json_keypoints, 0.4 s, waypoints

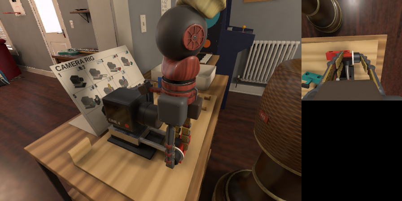R 540 264 88, 0 -1 -100, 33 94 -1, 55. Camera 542 529 394, 17 -85 -50, -98 -17 -6
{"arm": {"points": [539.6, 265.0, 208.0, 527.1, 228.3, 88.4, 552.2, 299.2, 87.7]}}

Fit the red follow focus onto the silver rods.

{"arm": {"points": [554.7, 259.9, 208.6, 544.0, 228.1, 89.0, 565.4, 288.6, 88.2]}}
